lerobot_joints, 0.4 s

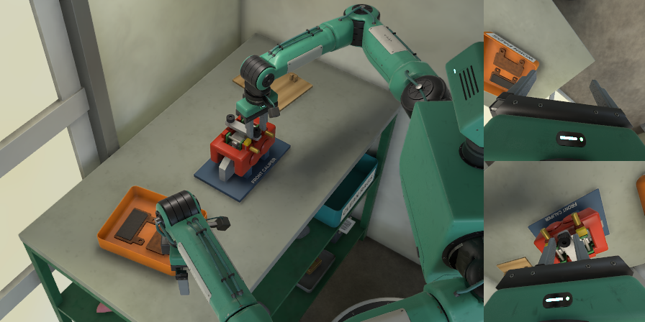R joints 57 77 -58 118 83 -93 93, 472 -422 171, 0 0 -100, 81 59 0, 36. L joints 82 18 -77 81 80 -98 61, 653 46 202, 0 0 -100, 0 100 0, 110. Torso joints 674. Base. Camera 545 810 1415, -2 -67 -74, -100 3 0
{"right_j1.pos": 57.3, "right_j2.pos": 76.8, "right_j3.pos": -58.4, "right_j4.pos": 117.9, "right_j5.pos": 83.1, "right_j6.pos": -92.9, "right_j7.pos": 92.6, "right_grip.pos": 32, "left_j1.pos": 81.6, "left_j2.pos": 18.3, "left_j3.pos": -77.4, "left_j4.pos": 80.6, "left_j5.pos": 80.3, "left_j6.pos": -98.4, "left_j7.pos": 60.8, "left_grip.pos": 100, "t1.pos": 673.8, "forward.pos": 0.0, "left.pos": 0.0, "turn_left.pos": 0.0}

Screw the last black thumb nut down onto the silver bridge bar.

{"right_j1.pos": 59.7, "right_j2.pos": 76.9, "right_j3.pos": -56.4, "right_j4.pos": 118.2, "right_j5.pos": 85.6, "right_j6.pos": -96.5, "right_j7.pos": 92.9, "right_grip.pos": 32, "left_j1.pos": 81.6, "left_j2.pos": 18.3, "left_j3.pos": -77.4, "left_j4.pos": 80.6, "left_j5.pos": 80.3, "left_j6.pos": -98.4, "left_j7.pos": 60.8, "left_grip.pos": 100, "t1.pos": 673.7, "forward.pos": -0.1, "left.pos": -0.1, "turn_left.pos": 0.0}
